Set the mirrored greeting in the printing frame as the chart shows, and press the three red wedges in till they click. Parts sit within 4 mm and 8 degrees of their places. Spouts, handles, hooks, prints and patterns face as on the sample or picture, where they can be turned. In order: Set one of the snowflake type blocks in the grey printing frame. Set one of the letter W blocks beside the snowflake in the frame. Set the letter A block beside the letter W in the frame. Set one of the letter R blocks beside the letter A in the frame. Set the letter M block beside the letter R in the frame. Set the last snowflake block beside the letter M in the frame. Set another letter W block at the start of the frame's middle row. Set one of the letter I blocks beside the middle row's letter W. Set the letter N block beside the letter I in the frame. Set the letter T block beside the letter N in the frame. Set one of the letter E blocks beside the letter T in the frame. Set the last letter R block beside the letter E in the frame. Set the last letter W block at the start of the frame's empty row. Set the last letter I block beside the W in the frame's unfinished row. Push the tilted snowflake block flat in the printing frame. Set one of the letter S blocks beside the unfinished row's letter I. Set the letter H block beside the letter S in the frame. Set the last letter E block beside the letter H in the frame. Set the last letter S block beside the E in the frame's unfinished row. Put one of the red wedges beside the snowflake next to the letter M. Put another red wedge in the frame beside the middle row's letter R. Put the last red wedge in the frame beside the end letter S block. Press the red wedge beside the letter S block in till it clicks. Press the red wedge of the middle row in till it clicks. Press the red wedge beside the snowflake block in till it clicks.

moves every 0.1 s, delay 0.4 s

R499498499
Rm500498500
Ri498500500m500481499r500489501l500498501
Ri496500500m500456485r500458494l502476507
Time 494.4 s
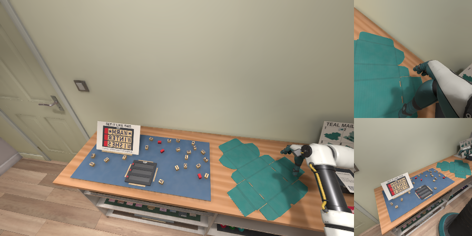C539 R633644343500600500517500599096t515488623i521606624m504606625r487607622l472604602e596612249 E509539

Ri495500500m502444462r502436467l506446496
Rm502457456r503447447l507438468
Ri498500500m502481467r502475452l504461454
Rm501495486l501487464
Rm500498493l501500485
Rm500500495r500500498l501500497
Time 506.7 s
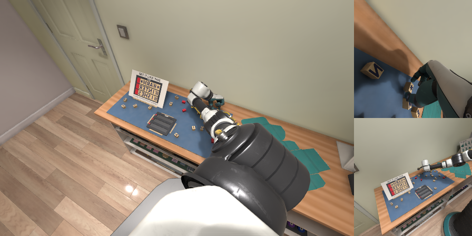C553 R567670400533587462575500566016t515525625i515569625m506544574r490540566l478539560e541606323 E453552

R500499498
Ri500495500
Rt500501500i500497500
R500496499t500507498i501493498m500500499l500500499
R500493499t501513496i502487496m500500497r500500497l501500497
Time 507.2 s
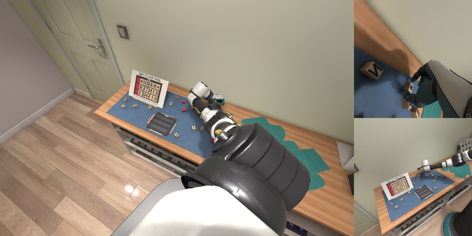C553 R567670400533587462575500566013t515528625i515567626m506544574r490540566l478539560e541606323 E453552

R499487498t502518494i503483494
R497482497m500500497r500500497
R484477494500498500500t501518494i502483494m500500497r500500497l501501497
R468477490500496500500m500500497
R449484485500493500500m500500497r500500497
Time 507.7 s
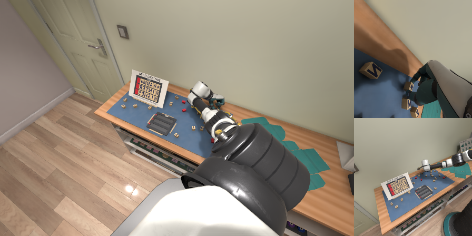C553 R567669400533587462575500566008t515531624i515564625m506544572r490540564l479539557e542606322 E453552

R435492482500491500500m500500497r500500497l500500498
R428498480499490500500
R428499481499490500500t502517495m500500497r500501497l500500498
R429499481500490500500
R429499481500490500500m500500497l500501498
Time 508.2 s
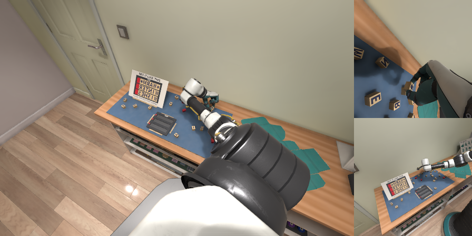C553 R549661395536587466569500572008t515531624i515564625m506544568r490540560l479540554e542611317 E453552

R431498481500490500500
R433499481500490500500m500501498r500501499l500501499
R441502483500491500500
R452504486500493500500
R465504490500495500500r499502499l500501500
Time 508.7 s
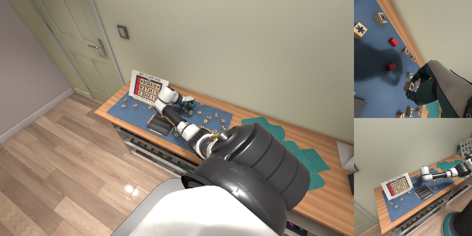C553 R514661387541587472556500583008t515531624i515564625m507544564r490541557l478541551e520618309 E453552

R476503493500497500500
R489501495
R496500497500499501500
hold
hold
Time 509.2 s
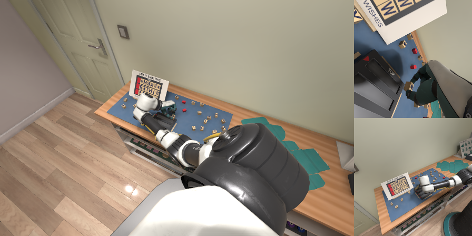C552 R493663381545586477546500589008t515531624i515564625m507545563r490543556l478542551e504618304 E453552

hold
R501504498
R501510496500501500500
R501512496
R500508498
R500505499
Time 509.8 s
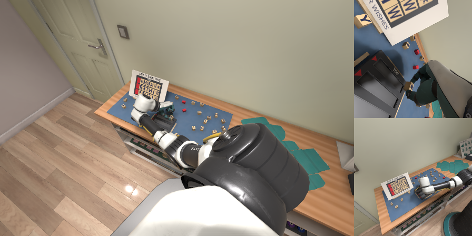C552 R491664381544587477545500589008t515531624i515564625m507545563r490543556l478542551e504618303 E453552

R500503498
R502502497
R503502497
R503501498
hold
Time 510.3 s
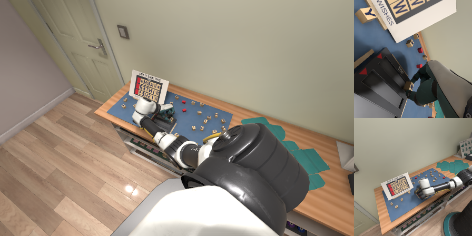C552 R492669380544587477546500589008t515531624i515563625m507545563r490543556l478542551e503618303 E453552

hold
R500497499t502513496i502488496
Rt501505499i501496499
R500496499t500499500i500501500
R501494499t500497500i500503500
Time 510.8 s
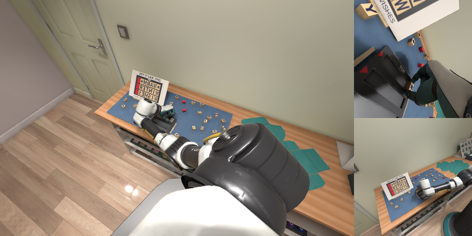C552 R492670380544587477546500589008t515531624i515563625m507545563r490543556l478542551e504619302 E453552

R501486499t500495500i500505500
R503478498501501500500t500493500i500507500m500498503r500498504l501498503
R517478494502506503500i500504500m500500506r500499503l500499503
R535484488504511506500t500497500i500501500m500501507r500498507l501498505
R552491484506517509500m500500506r500500504l500499503
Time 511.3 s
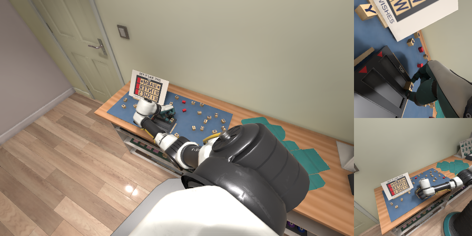C552 R493669380544587477546500589012t515529625i515566625m507545563r490543556l478542551e505619302 E453552

R560495481508520511500m500499505
R564497479509522511500m500500502r500500502l500500502
R564498478510522510500m500500502r500500502
R560497480510521509500m500500502r500500502
R555497481510519507500r500500502l501500502
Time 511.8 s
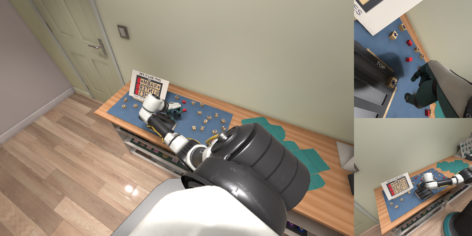C552 R507662375532592476561500579020t515523625i515571625m507544571r490541562l478540556e525624299 E453552

R548497483509517506500
R542499485508515505500r500499501
R538501487507514504500r500499501
R534504488507513504500
R528504489506511503500
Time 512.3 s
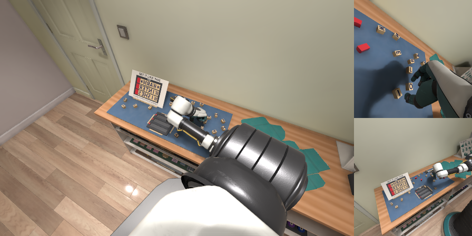C552 R533662367511598485583500556020t515523625i515570625m507544574r490541564l478540558e558618297 E453552

R523504491505509502500
R515503494504507501500
R510501496
R504500498501502500500
R501499500
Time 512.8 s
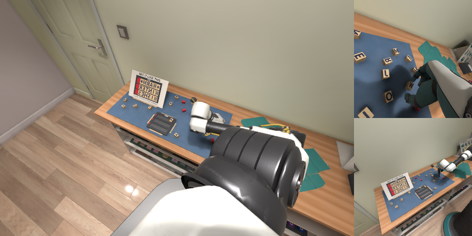C552 R552664360501600497594500535019t515523625i515570625m507544574r490540566l479540559e588590302 E453552

hold
hold
hold
hold
hold
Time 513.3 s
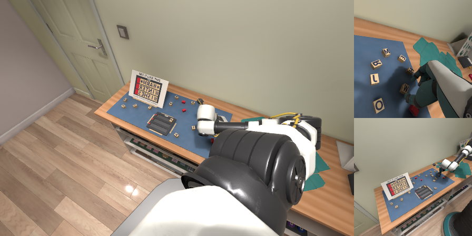C552 R557665358500600500596500530019t515523625i515570625m507544574r490540566l479540559e590585304 E453552

R498499500
R497500501
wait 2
R499498499
hold
R499502500
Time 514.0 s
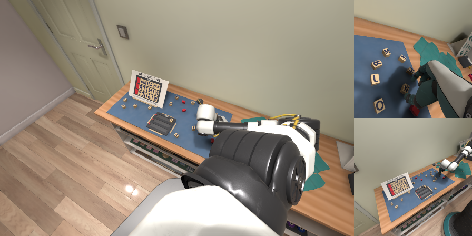C552 R556665359500600500596500530019t515523625i515570625m507544574r490540566l479540559e590586303 E453552

R499509501
R499513500
R499512499500499500500
R499508499
hold
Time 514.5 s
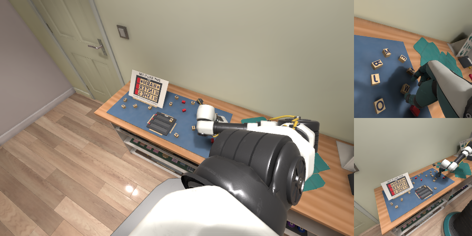C552 R556666359500600500596500530019t515523625i515570625m507544574r490540566l479540559e588590301 E453552

hold
hold
R499499500t500506500i500496500
R499500500
Rt500506500i500496500
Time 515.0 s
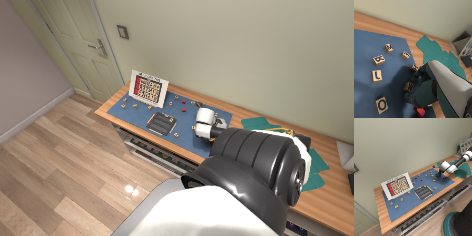C552 R556670359500600500595500530019t515523625i515570625m507544574r490540566l479540559e586597296 E453552

Rt500505500i500496500
Rt500505500i500496500
Rt500505500i500495500
R498496500t500504499i500496499
R499493500t501510497i502490497m500500497r500500498l500500498
R499488500t501517494i502484494r500500497
R497483501m500500497l501500497
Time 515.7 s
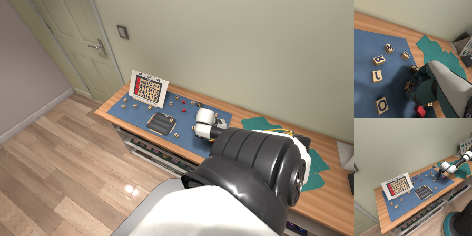C552 R556671359500600500595500530010t515530625i515566626m507544574r490540566l479540559e586597296 E453552

R487479503500496500500t501518494i502483495m500500497r500500497
R475478508500492500500i503483495m500500497r500500497l501501498
R463485512499488500500m500500497l500500498
R455493514499486500500m500500497r500500497l500500498
R445498516500483500500
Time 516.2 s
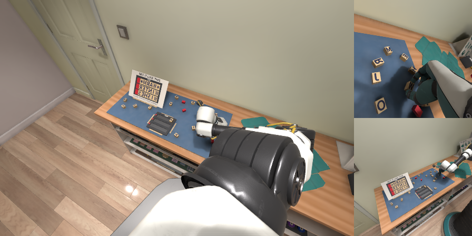C552 R556666359500600500595500531008t515532624i515564625m507544571r490540563l479540557e589589302 E453552

R437499519501480500500m500500497r500501497l500501498
R431499522501478500500
R430499523501477499500m500500497r500501498l500501498
R431500522500477499500
R433500521500477500500m500501498r500501498l500501498
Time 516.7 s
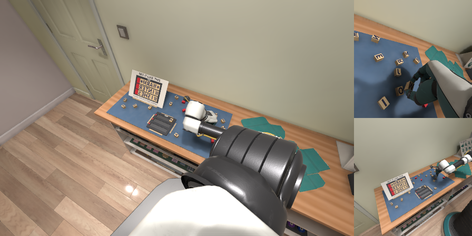C552 R539661365500600499587501549007t515532624i516564625m507544567r490540560l479540554e574609296 E453552

R441502519501480501500
R451504516501484501500
R464505512501488500500t502517494r499502499
R476504508501491500500
R487502503
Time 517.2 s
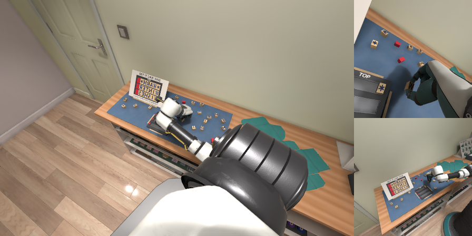C552 R503661377500600499560501580008t515532624i516564625m507544563r490541557l478542551e533626293 E453552

hold
hold
hold
hold
hold
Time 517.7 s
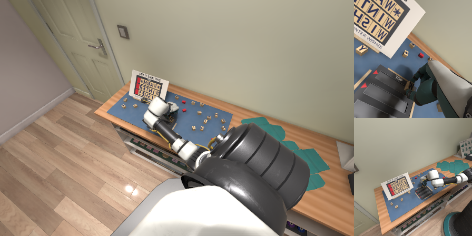C552 R489664382501600500546500589008t515532624i516564625m507545563r490543555l478542551e524626294 E453552

R501499499
hold
hold
hold
R499504497
R499510496
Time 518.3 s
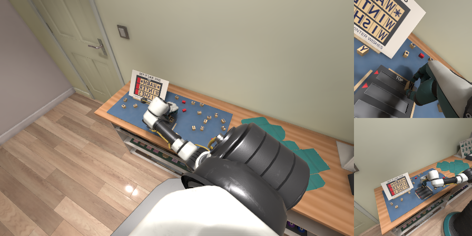C552 R489664382500600500546500589008t515532624i516564625m507545563r489543555l478542551e524626294 E453552

R499512496
R499508498
R500505499
R500503499
R502503498
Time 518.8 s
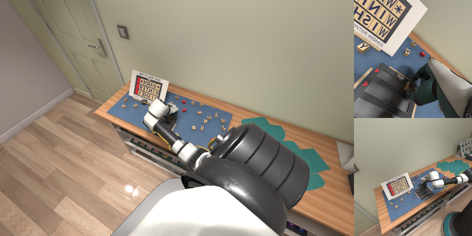C552 R489667381500600500546500589008t515532624i516564625m507545563r489543555l478542551e524626293 E453552

R503502498t503516495
R502501498
hold
hold
R500498499t501508498i501491498
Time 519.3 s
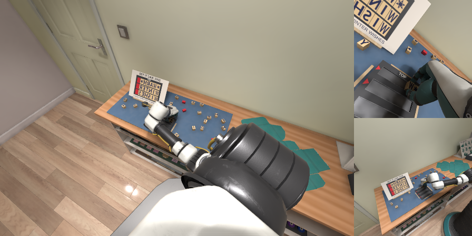C552 R489670381500600500546500589008t515532624i516564625m507545563r489543555l478542551e524626292 E453552

R500497499t499500500i500499500
R500496499t500498500i500502500
R500494499t500496500i500504500
R500486499t500493500i500506500m500499503r500499502l500499501
R500478497500497500500t500493500m500499507r501496503l501497503
R503478490501488502500i500502500m500498507r500499505l500499504
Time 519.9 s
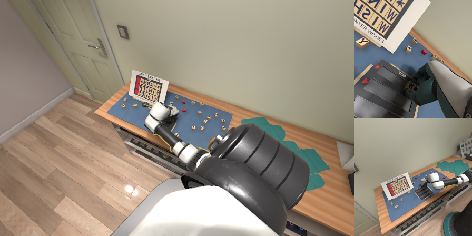C552 R490670381500600500546500589010t516531624i515565626m507545563r489543555l478542551e524626292 E453552

R508485482501477504500t500498500m499499507r500499504l501499503
R513492475501467505500m499500505r500500507l501499506
R514496472501461506500
R514498470500459507500
R513499470499459507500t499500500
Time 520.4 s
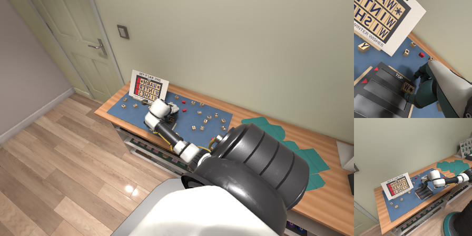C552 R491663378499600500537500593019t516523624i515571626m507543569r490541559l478540554e533627290 E453552

R512502470498459507500m500500501r500500501
R510504472497461507500
R509505475497465506500
R508504480497471504500
R505503487497480503500
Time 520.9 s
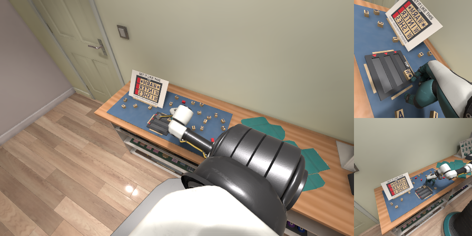C552 R496662365489599497472500596020t515523624i516571626m506543573r490540565l479539559e572613289 E453552

R503502492498487502500
R501501496499493501500
hold
hold
hold
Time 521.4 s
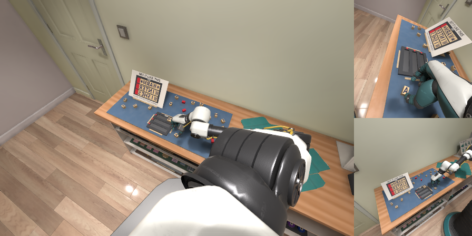C552 R500664354486598486430500571020t515523624i516571626m506543574r490540566l479539559e587593300 E453552

hold
hold
R498499501
hold
R498500500
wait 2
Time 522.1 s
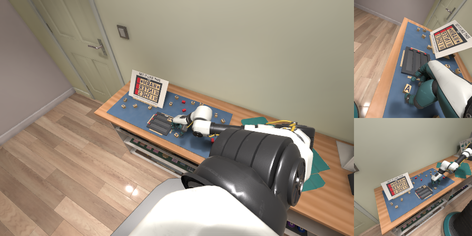C552 R501664353486598485427500568020t515523624i516571626m506543574r490540566l479539559e588591300 E453552

hold
R499505500
R499512500
R499514499
R499510499
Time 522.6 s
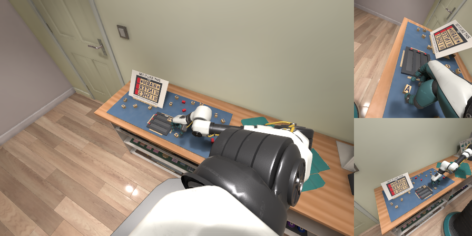C552 R501665354486598485427500568020t515523624i516571626m506543574r490540566l479539559e587592300 E453552

R499505500
hold
hold
hold
R499499499t500505500i499494500
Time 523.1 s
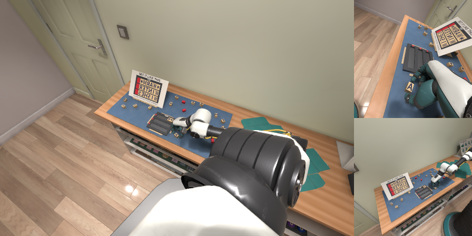C552 R501670354486598485427500568020t515523624i516571626m506543574r490540566l479539559e585598296 E453552

R499500499
Rt500505500i500493500
Rt500505500i501493500
Rt500504500i501493500
Rt500500499i500497499
R499497500t501506498i501492497m500500499r500500499
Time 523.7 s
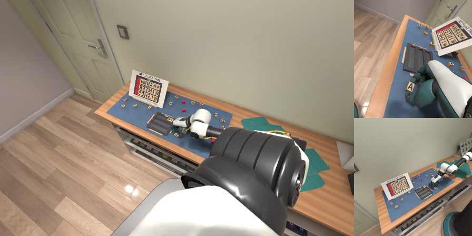C552 R501671354486598485427500568013t515527624i515567626m506543574r490540566l479539559e584599295 E453552

R499494500t501513496i502486495m500500497r500500497l500501498
R499488500t502519495i503483494l501500497
R498483500500502500500m500500497r500500497
R495479506500508500500m500500497r500500497l501501497
R492479512500517500500m500500497r500500497l500500498
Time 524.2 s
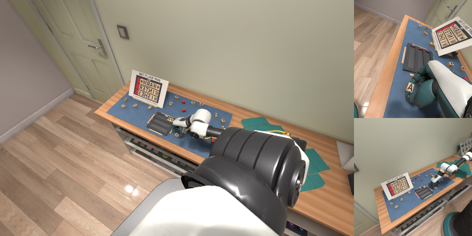C552 R501670354486598485427500568010t515528624i516562625m506543574r490540566l479539559e584599295 E453552

R487485522500528500500m500500497r500500497l500500498
R483492528500538500500m500500497r500500497l500500498
R480497532500543500500
R480499533500544500500m500500497r500501497l500501498
R480502533500542499500
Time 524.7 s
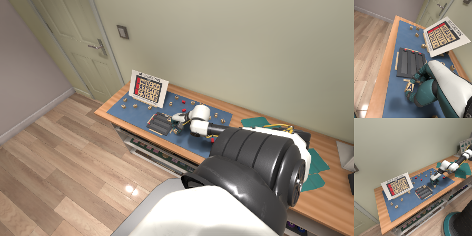C552 R499662357484598487438500578009t515529624i516561625m506543569r490540561l479539555e586595299 E453552

R481504532500541499500m500500497
R483504527500536499500
R485504522500531499500t503517495m500501498r499501499l500501499
R489503516501523499500
R491502511501516500500
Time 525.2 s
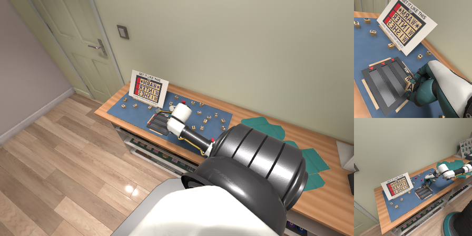C552 R490662375479598502510501599009t515529624i516561625m506544565r490541557l479540552e550624289 E453552

R495500505501508500500m500501500r500502499l500501500
R498499501500503500500
hold
hold
hold
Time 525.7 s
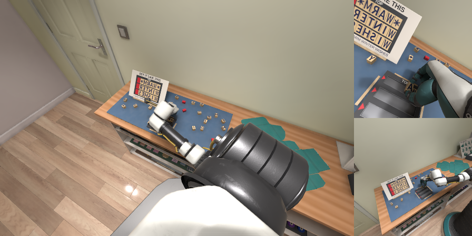C552 R485664383481598509545500589009t516529624i516561625m506545563r490542556l478541551e531627291 E453552

hold
R500498499
R501498498
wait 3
R499505500
R500510500
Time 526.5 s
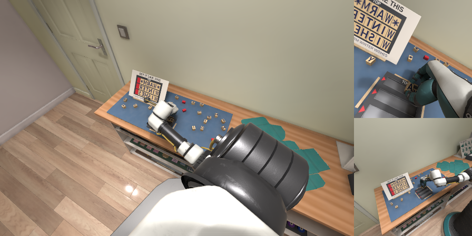C552 R485664383481598509546500589010t516529624i516561625m506545563r490543556l478542551e530627291 E453552

R500511500
R500507499
R500505499
R500504499
R501503498
